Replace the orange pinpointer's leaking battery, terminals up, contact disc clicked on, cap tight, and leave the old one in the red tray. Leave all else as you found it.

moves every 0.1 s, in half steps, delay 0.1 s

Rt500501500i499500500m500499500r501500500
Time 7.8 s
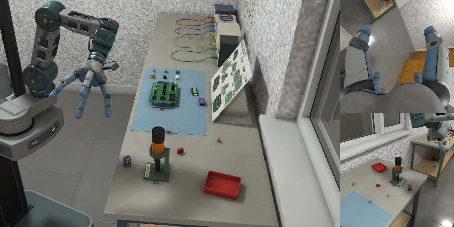C534 R438668511481550415405469503160t500407658i593500658m500593658r407500658e399625594

R507502502507496496500t500503501i496500502m500496502r504500502
R518506505517490489500t500509503i486500504m500486504r514500504
R525506509524488485500t500503501i494500502m500494502r506500502
R530508510527486482500t500512503i482500504m500482504r518500504
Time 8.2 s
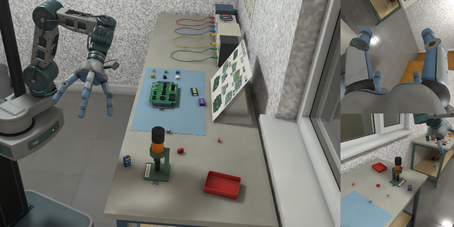C534 R441669512489559420403475495152t500413660i584500661m500584661r416500661e395624593

R532508510529484481500t500500498i503500497m500503497r497500497
R531510509529482481500
R531510509529482481500t500497497i507500496m500507496r493500496
R531510509531484481500
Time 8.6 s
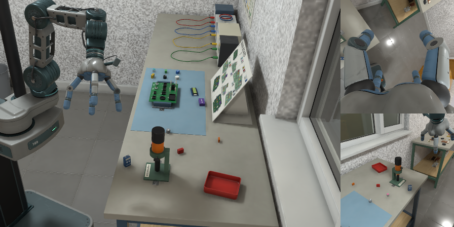C534 R449672515507575434403491479152t500414658i585500658m500585658r415500658e389622593

R534510509531484481500t500507501i489500502m500489502r511500502
R535510510530484482500t500505500i496500500m500496500r504500500
R535512510529484484500t500504500i497500499m500497499r503500499
R535512510529486484500t500503499i500500498m500500498r500500498
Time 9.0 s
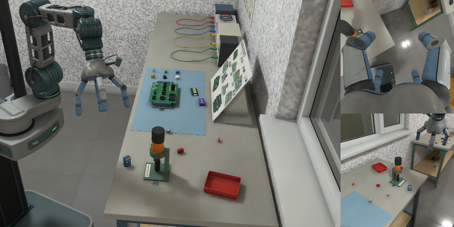C534 R456674517521584450405506470141t500420658i580500659m500580659r420500659e386622592

R538512511529488486500t500504500i498500499m500498499r502500499
R538512511526488489500t500504500i496500500m500496500r504500500
R539514512524490491500t500505500i495500500m500495500r505500500
R539516512523492492500t500504500i495500500m500495500r505500500
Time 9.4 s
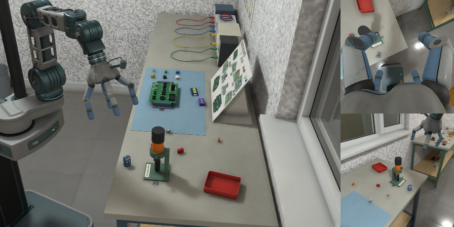C534 R464677520532590469409520464134t500424658i577500657m500577657r423500657e388622589

R538514511521492496500t500504500i495500500m500495500r505500500
R539514512520492498500t500505500i495500500m500495500r505500500
R539516512517496500500i495500500m500495500r505500500
R542516512516498502500t500505500i495500500m500495500r505500500
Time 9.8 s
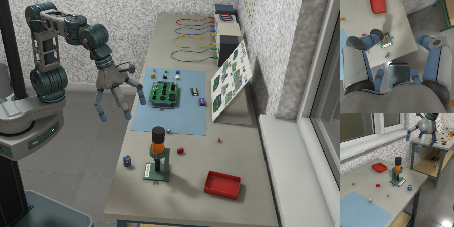C534 R473680524534593485411527464121t500431658i571500657m500571657r429500657e396622580

R542514512513498504500t500505500i495500500m500495500r505500500
R542514512511498506500t500505500i495500500m500495500r505500500
R541514513510500510500t500505500i495500500m500495500r505500500
R541514513508502511500t500505500i495500500m500495500r505500500
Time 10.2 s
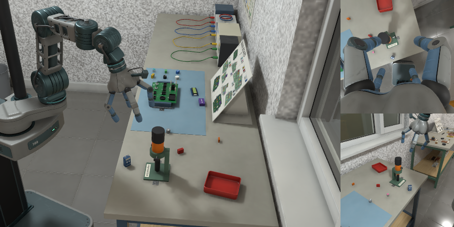C534 R481683526531595492410526465111t500436658i566500657m500566657r434500657e402623574

R542514512507502513500t500505500i495500500m500495500r505500500
R542516512505502514500t500505500i495500500m500495500r505500500
R542518512504502516500t500505500i495500500m500495500r505500500
R541520513504502516500t500505500i495500500m500495500r505500500
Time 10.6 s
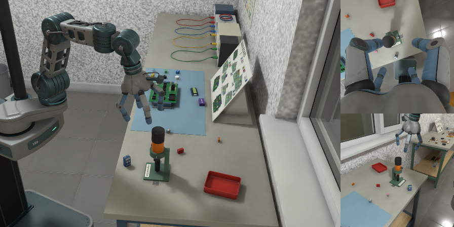C534 R489686529520598496407517467099t500442658i560500657m500560657r440500657e412626567

R538520513503502514500t500505500i495500500m500495500r505500500
R539524512503502514500t500505500i495500500m500495500r505500500
R538528513504500516500t500505500i495500500m500495500r505500500
R538532513504500516500t500504500i495500500m500495500r505500500
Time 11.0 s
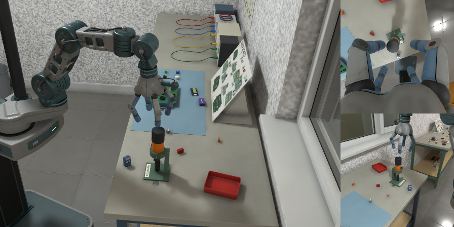C534 R497691532508600498405507469087t500448658i555500657m500555657r445500657e425632563

R528526509503500511500t500503500i495500500m500495500r505500500
R517518506501500507500t500503499i495500499m500495499r505500499
R507508502t500509498i488500498m500488498r512500498
R503504500t500501500i499500500m500499500r501500500
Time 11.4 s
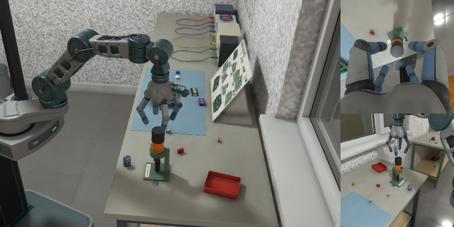C534 R503696534500600500405500469073t500455657i547500657m500547657r453500657e435639560

Rt500497501i501500501m500501501r499500501
hold
hold
R500500500
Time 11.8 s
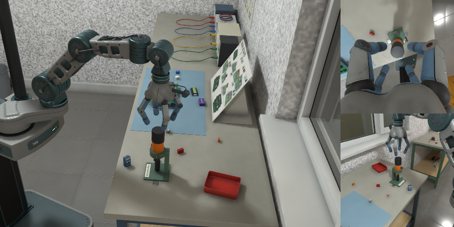C534 R503696534500600500405500469077t500452658i548500658m500548658r452500658e435639560

hold
hold
hold
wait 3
R497516500t500501500e504516513
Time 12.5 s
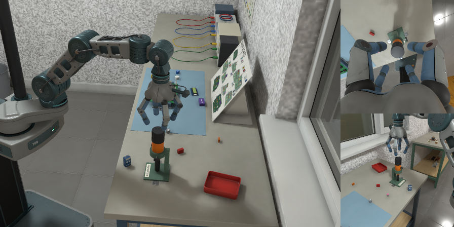C534 R503696534500600500405500469077t500452658i548500658m500548658r452500658e435639560

R493532501i499500500m500499500r501500500e501518521
R493538504t500506499i490500498m500490498r510500498
R496534501t500505500i495500500m500495500r505500500
R499532499t500504499i495500499m500495499r505500499
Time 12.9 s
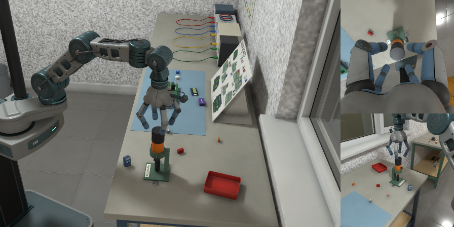C534 R501703535500600500405500469067t500456657i542500657m500542657r458500657e435641563

R499530501t500511497i485500496m500485496r515500496
R499526501t500503499i496500499m500496499r504500499
R500524500t500509498i486500496m500486496r514500496
R500520500t500499501i500500501m500500501r500500501
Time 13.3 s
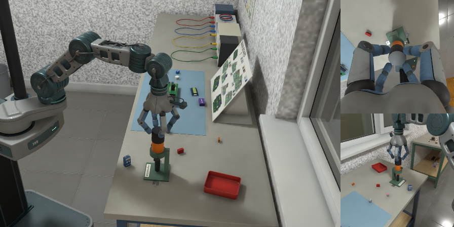C534 R501708535500600500405500469052t500463656i534500655m500534655r466500655e435642564

R500514500t500505499i491500498m500491498r509500498
Rt500496502i507500503m500507503r494500503
Ri508500503m500508503r493500503
Rt500501502i506500503m500506503r494500503
